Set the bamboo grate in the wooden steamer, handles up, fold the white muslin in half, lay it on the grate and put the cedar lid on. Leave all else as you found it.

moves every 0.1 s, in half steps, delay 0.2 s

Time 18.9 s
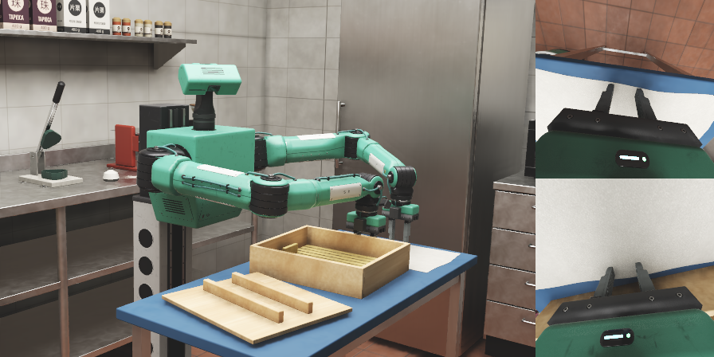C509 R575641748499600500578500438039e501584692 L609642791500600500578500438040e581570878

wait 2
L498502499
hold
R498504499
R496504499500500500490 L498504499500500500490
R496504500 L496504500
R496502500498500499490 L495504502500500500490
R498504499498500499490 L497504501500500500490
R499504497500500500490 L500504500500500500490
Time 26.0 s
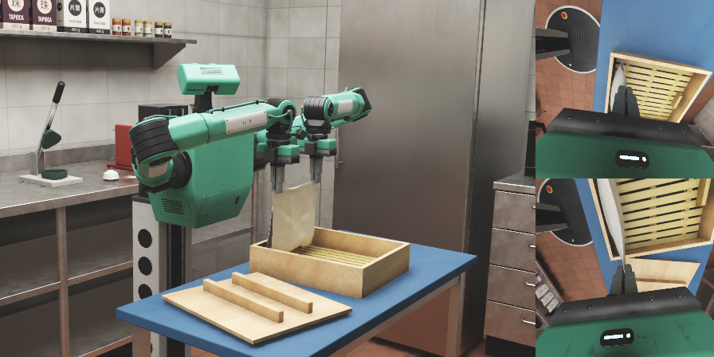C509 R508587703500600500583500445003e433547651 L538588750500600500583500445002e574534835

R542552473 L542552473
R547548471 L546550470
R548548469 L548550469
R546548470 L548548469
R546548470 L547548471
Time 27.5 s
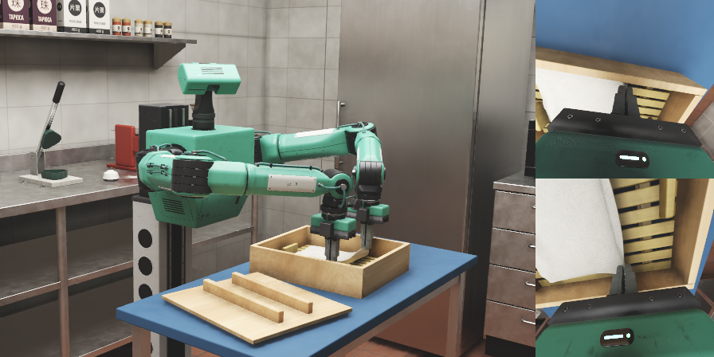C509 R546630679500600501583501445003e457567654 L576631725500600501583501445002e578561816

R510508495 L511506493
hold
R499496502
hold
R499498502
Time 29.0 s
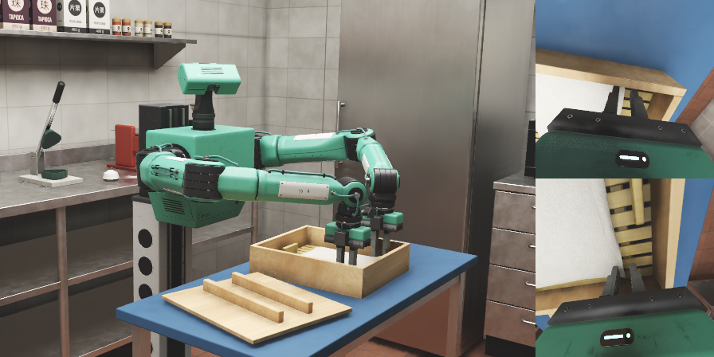C509 R554630673500600500583500445020e462567657 L584631720500600501583500445020e576562812

R482408491500506500500 L495406518500504500500e495454513
R465420485498514499504 L486406531500514500510e499450525
R454454476498526499500 L474422541500524500500
R448482467500534500503 L469438548500532500509
R448496467500536500500 L469452548500536500500
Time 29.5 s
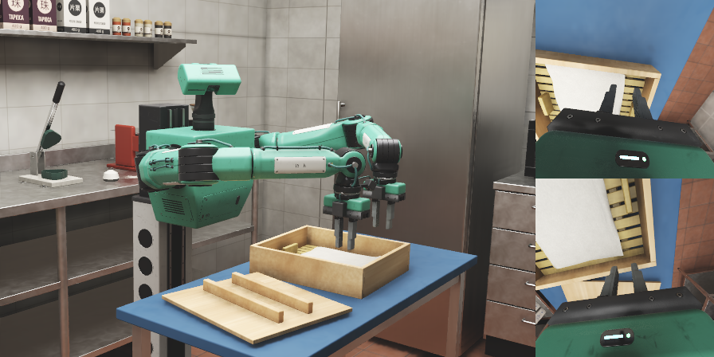C509 R548611669500600500576499435024e456558655 L582608725500600500577500437030e576550818

R448500467500536500503 L466458549500536500509
R447502469500536500500 L464458549500536500500
R447502469500538500504e454500487 L466458549502536501509
R449502470500536500500 L467460547502536501500
R448502467500536500503 L466460549502536501509
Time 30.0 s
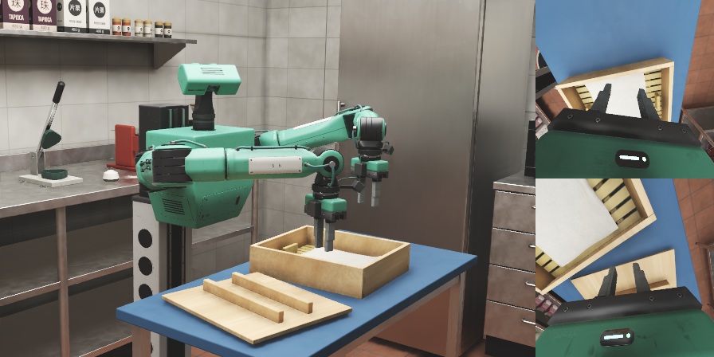C509 R534611660500600500549500413034e441559650 L573596738501600500551499414057e578545831

R449502470500534500500 L466458549499536502500
R448502467500536500503 L466458549499536502509
R449502470499536502500 L466460549500536500500e498484533
R449502470499536502503 L466458549502536501509
R449502470500536500500 L464458549502536501500
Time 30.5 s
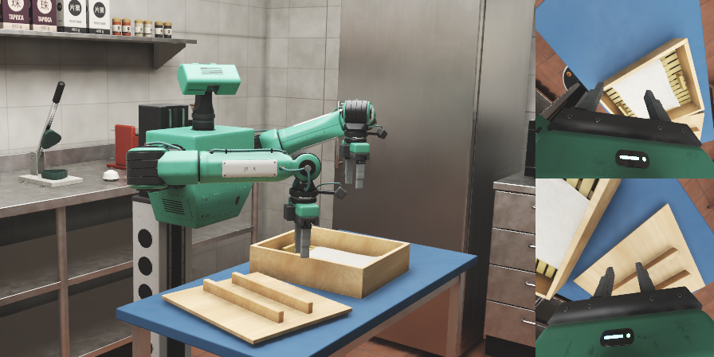C509 R520612650500600500517500401040e427560647 L563585751500600499518499402075e578541842

R448502467500536500504e454504497 L466458549500536500509
R448502467500536500500e458504499 L466458549500536500500
R449502470500536500503e455506500 L466460549502536501509
R449502470500536500500 L467460547502534501500
R451502471498536499500 L470460546500532500508
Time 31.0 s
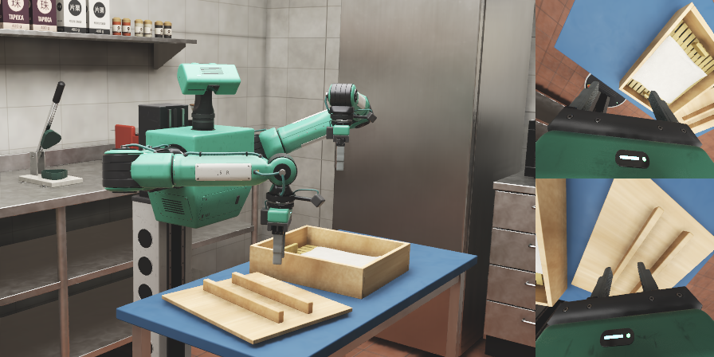C509 R505614641500600500481500402050e413562646 L554574764500600500482500402102e577538852

R453506471498536499500 L470464544500532500500e492486527
R456510475500536500504 L476474534502524501500e490480522
R460514476500536500500 L490488515
R465520478499536502500 L499496504499502502500
R472528483499536502500
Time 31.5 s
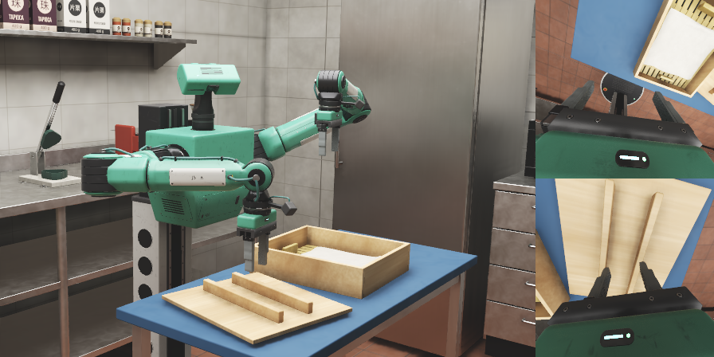C509 R494616633501600500452500412054e403565647 L547566773501600500460500408110e575535858

R478530490500532500500 L501500503500500500500
R481528493500528500500
R487522495498522499500
hold
R499500502500502500500
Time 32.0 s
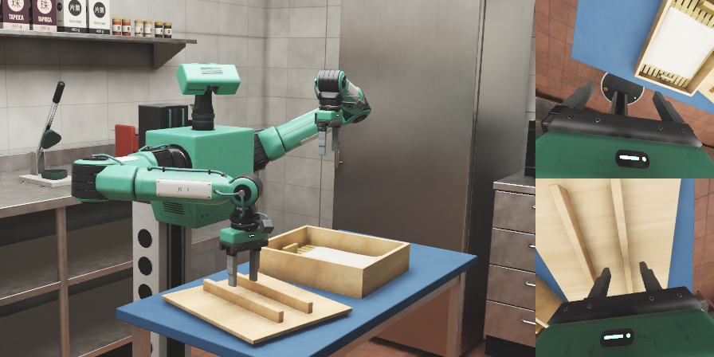C509 R488624629500600500427500431054e397568647 L548566773500600500460500408110e575535858

hold
hold
R496510505501502498492
R493524506499506497486
R494534504499504497500e500502500
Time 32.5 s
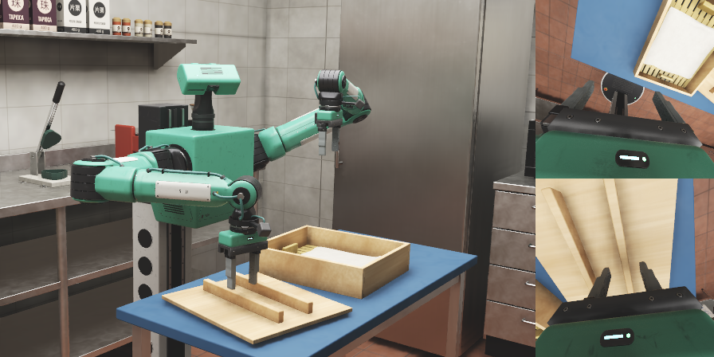C509 R487626629500600501425501434051e396569648 L548566773500600500460500408110e575535858

R499536504501502498496 L499498504
R501532503
R501526503
R499514502
hold
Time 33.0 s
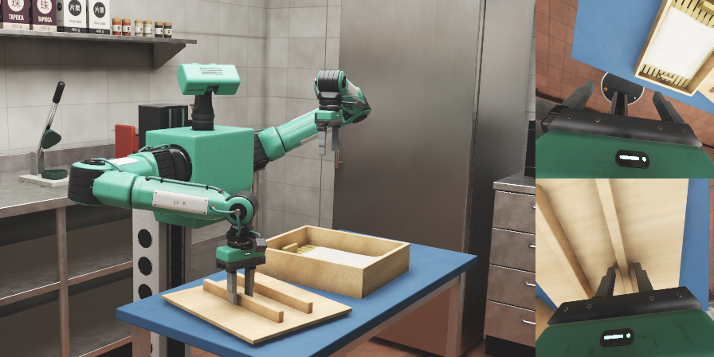C509 R487635629502600501424502436036e395571648 L548566773500600500460500408110e575535858

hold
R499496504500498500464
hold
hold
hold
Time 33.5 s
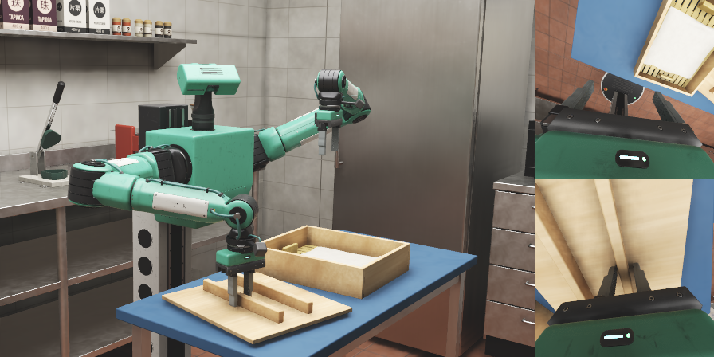C509 R487636629502600501424502435016e395571648 L548566773500600500460500408110e575535858

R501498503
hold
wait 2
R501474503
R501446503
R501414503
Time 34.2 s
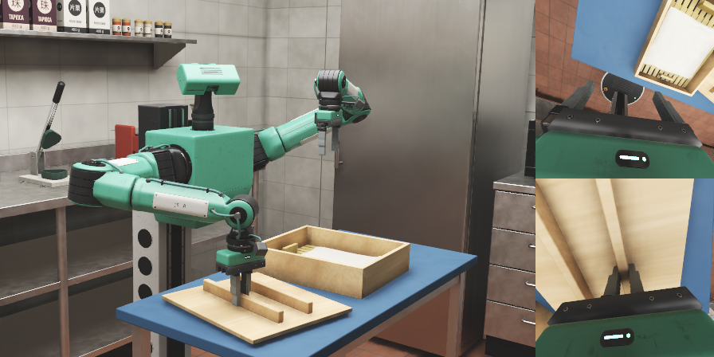C509 R487635629501600500424501435016e396570648 L548566773500600500460500408110e575535858

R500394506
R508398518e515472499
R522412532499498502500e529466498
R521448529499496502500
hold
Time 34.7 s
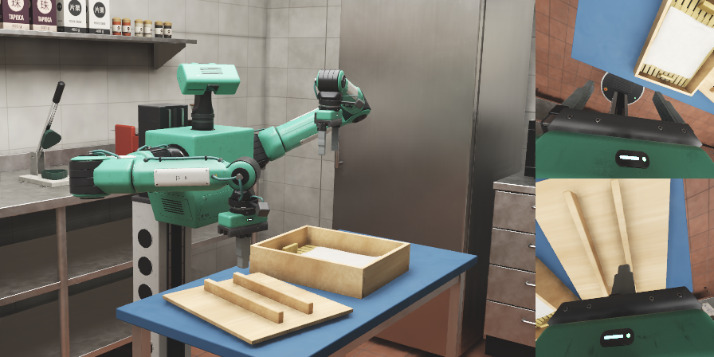C509 R489610632502600500425501434000e397564648 L547566773500600500460500408110e575534858

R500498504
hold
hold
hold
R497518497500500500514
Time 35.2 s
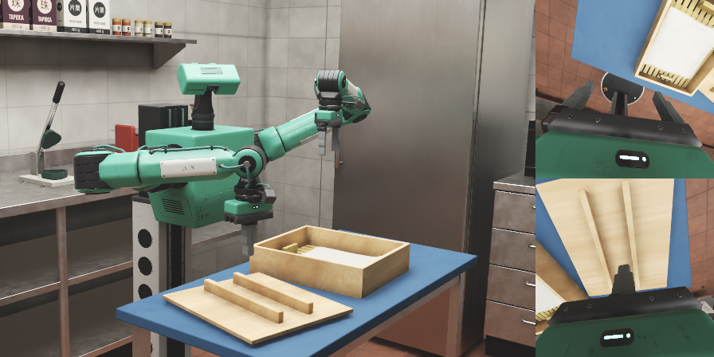C509 R490608634501600501425501433000e398563648 L548566773500600500460500408110e575534858

R492542488500500500540
R486566482500502500500
R484580479500502500522
R487578482
R493568491500500500493
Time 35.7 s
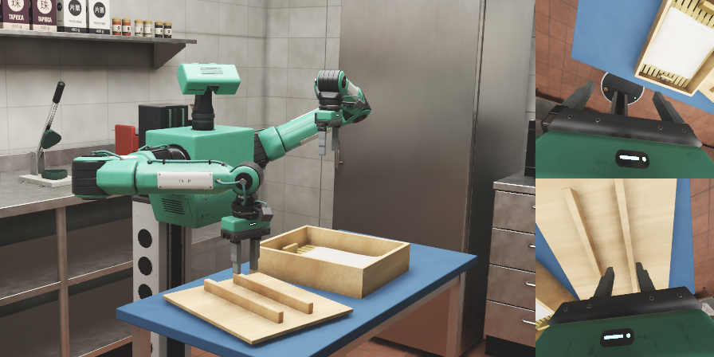C509 R488622630501600501425501434042e396568648 L548566773500600500460500408110e575534858

R496554499e503508499
R499540502e507502498
R500520504
R499504504
R499498502
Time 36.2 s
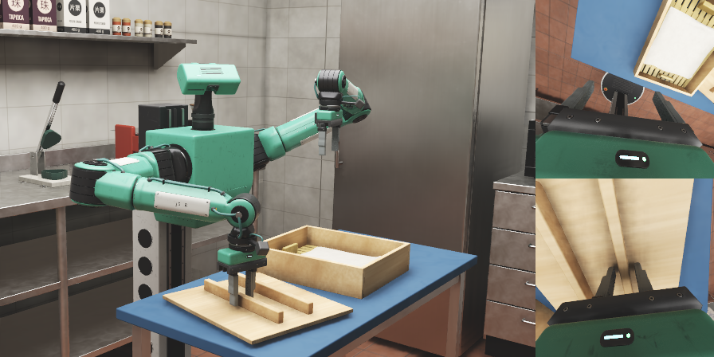C509 R487636628501600501425501434035e397571647 L548566773500600500460500408110e575534858

R499498502500500500464
hold
hold
hold
hold
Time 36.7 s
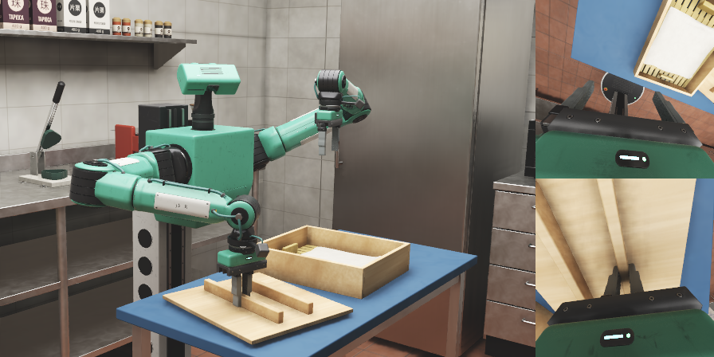C509 R487636628501600501424501435016e397571647 L548566773500600500460500408110e575534858

hold
hold
hold
R499496504
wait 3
R499480504
R499466504
R501458503
R501458503
R501470503
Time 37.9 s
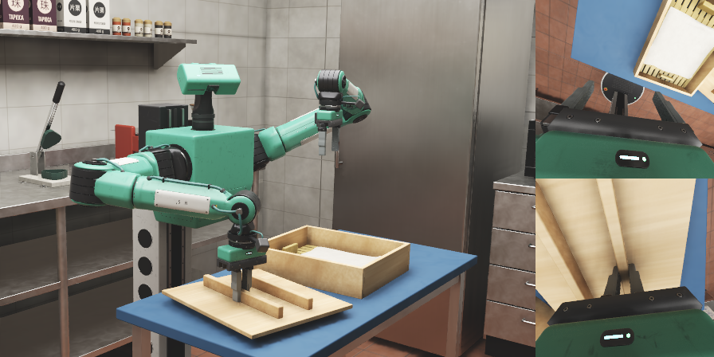C509 R487632628500600501425501434016e396570647 L548566773500600500460500408110e575534858

hold
hold
R499472504
R500446504
R502422505
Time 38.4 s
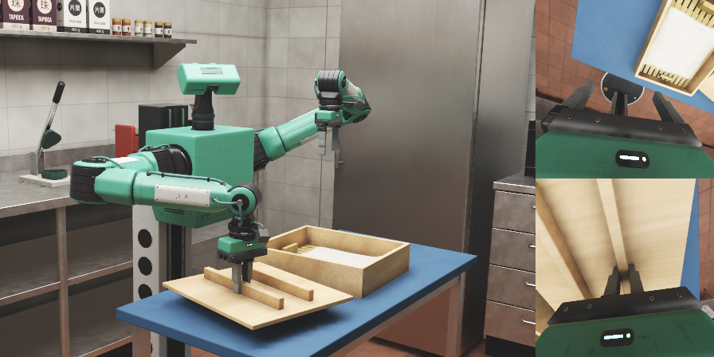C509 R487627628500600501425500434016e396569648 L548566773500600500460500408110e575534858

R506410513
R521414534501498498500e522470500
R539436555501494498500e535466498
R553462574501490498500
R559484582501490498500
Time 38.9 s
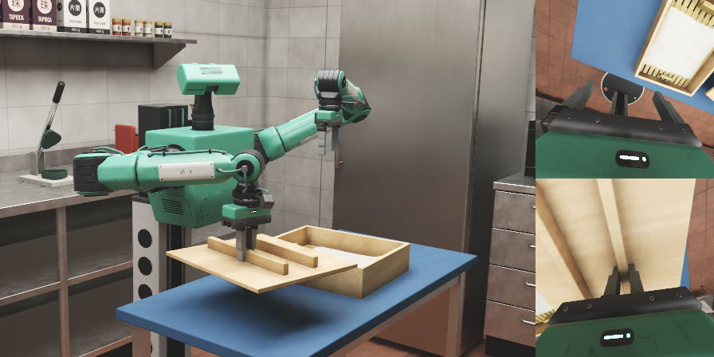C509 R492607635500600501426501433016e400562648 L548566773500600500460500408110e575535858

R558494584501490498500
R559496582501490498500
R559494582501490498500e570482501
R558494584500490500500e573478504
R559494587501490498500e574480507
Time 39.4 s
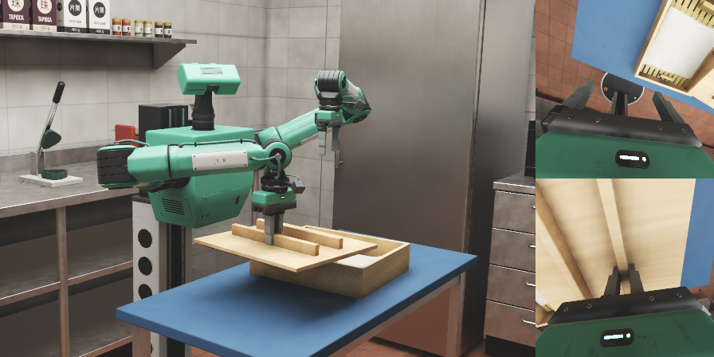C509 R508606657500600500433500426016e416558647 L548566773500600500460500408110e575534858

R560494585501490498500e576484509
R557494581501490498500e579488513
R558494584501488498500e580490515
R556496583503488499500e582488521
R555498581503492499500e581490524
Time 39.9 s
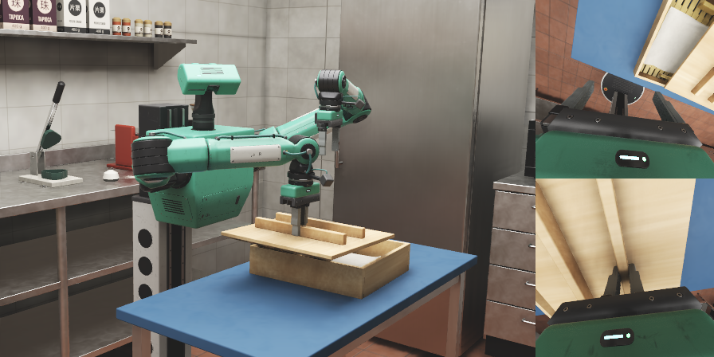C509 R525606680500600499440500420016e437553650 L548566773500600500460500408110e575534858

R551504575501494498500e575494527
R548510570501494498500e571498527
R537514555e556504521
R524512539e541506516
R512504519
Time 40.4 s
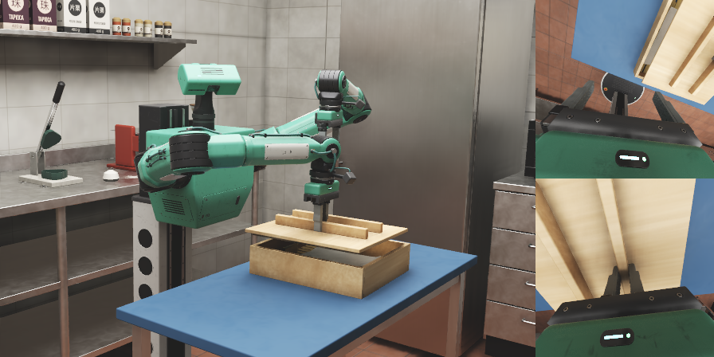C509 R538609699499600500445499416016e456552657 L548566773500600500460500408110e575534858

hold
R497494501
hold
hold
hold
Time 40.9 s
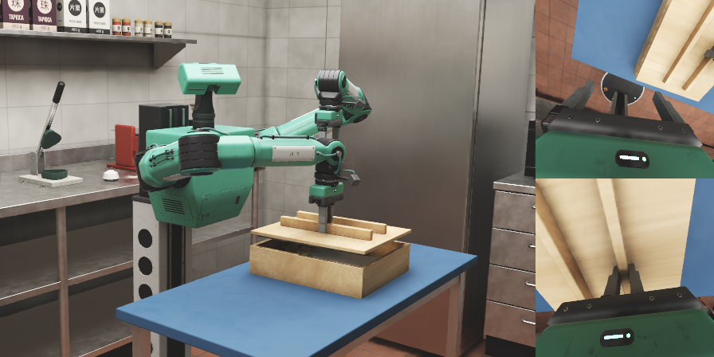C509 R540610702500600500445500416016e458552658 L548566773500600500460500408110e575534858

hold
hold
R496496499
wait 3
R497502503503500499500
R496512505504502500500
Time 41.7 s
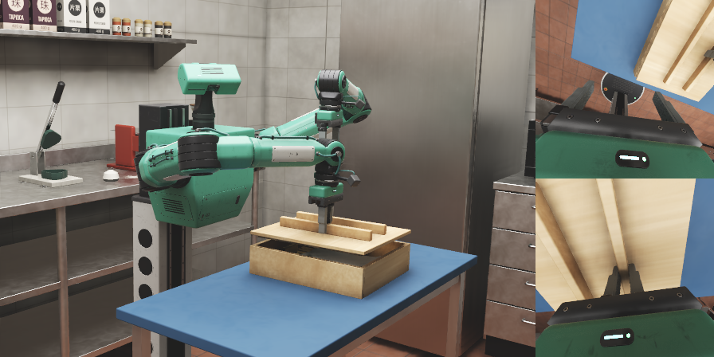C509 R540610701500600500445500416016e458552658 L548566773500600500460500408110e575534858

R495516502
R497516501
R497514501
R499514504
R499512502
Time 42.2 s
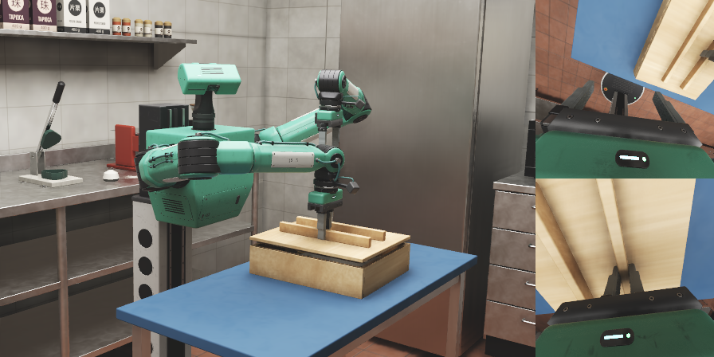C509 R539616701499600501444501417016e458555657 L548566773500600500460500408110e575534858

R497510501
R497504501
hold
hold
R497496501
hold
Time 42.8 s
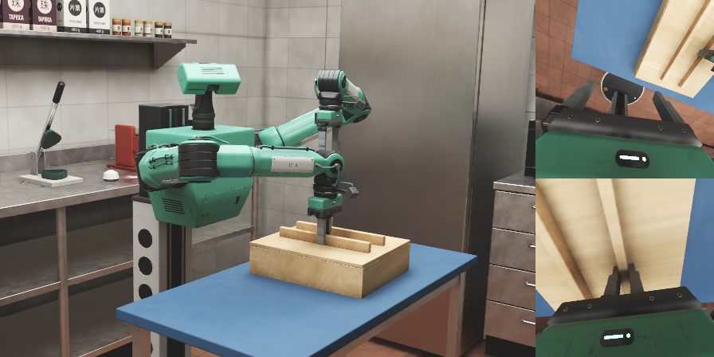C509 R540618701500600501444501417016e458557656 L548566773500600500460500408110e575534858

hold
hold
R497494501
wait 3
R499496502501500498518
R499498502500500500500
hold
R497500501
hold
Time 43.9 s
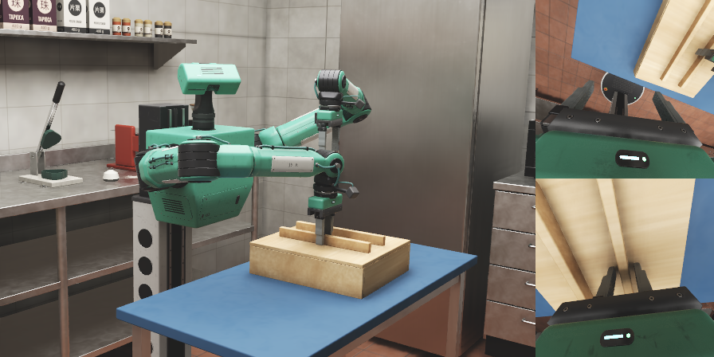C509 R540618701500600501444501417034e458556657 L548566773500600500460500408110e575534858

R497486501
R497466501500500500504
R494440500
R488416498500500500516
R470408489e470458499
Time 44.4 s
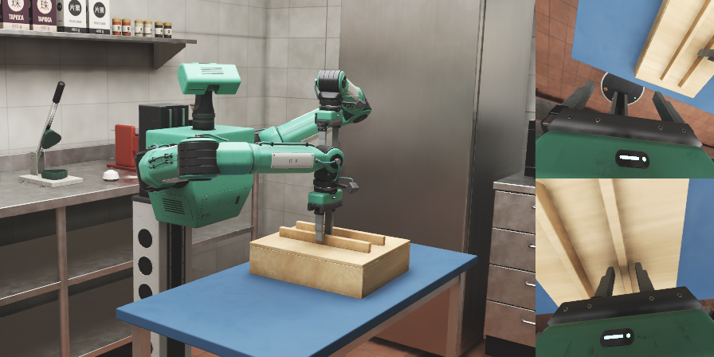C509 R539611701500600501444501417038e457554657 L548566773500600500460500408110e575534858

R448418478500500500517
R432428470
R427436468500500500509
R436446471
R450460481
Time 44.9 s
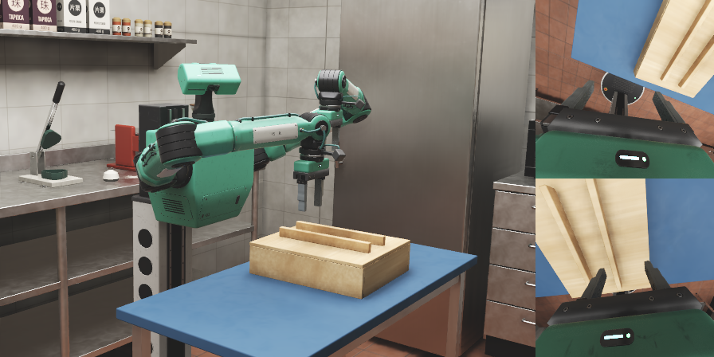C509 R525589695500600501445501417080e442546654 L548566773500600500460500408110e575534858

R470474489
hold
R497498501
hold
hold
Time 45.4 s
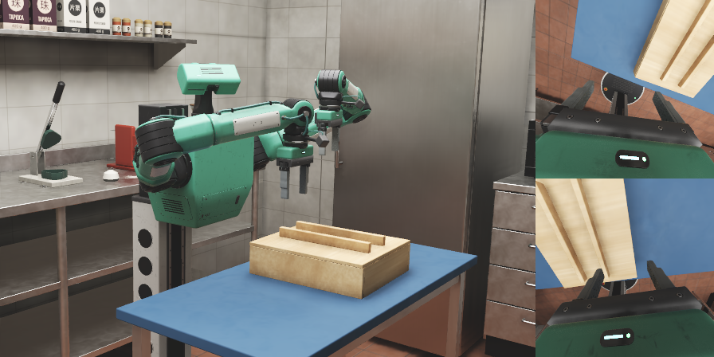C509 R518584691500600501445501417080e435545652 L548566773500600500460500408110e575534858

hold
hold
hold
hold
hold
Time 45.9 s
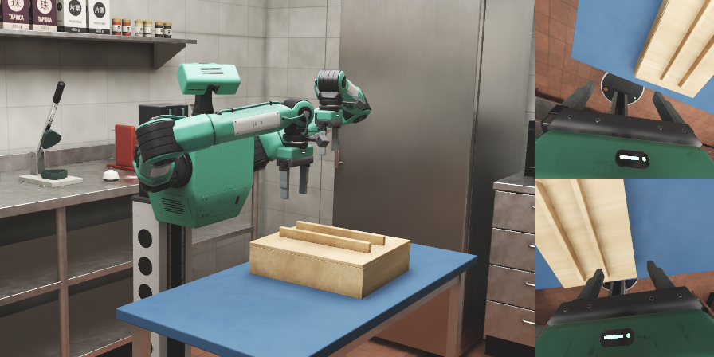C509 R518584691500600501445501417080e435545652 L548566773500600500460500408110e575534858

hold
hold
hold
hold
hold
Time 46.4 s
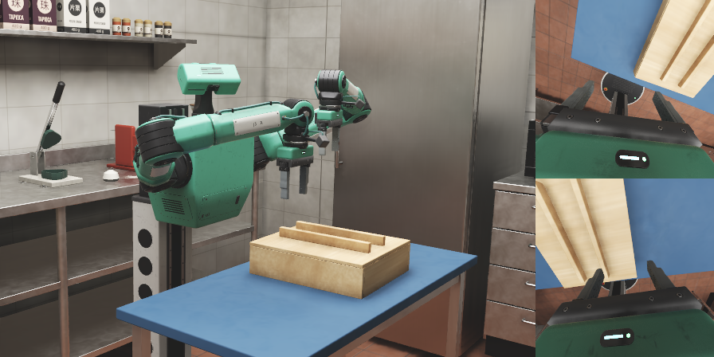C509 R518584691500600501445501417080e435545652 L548566773500600500460500408110e575534858

done
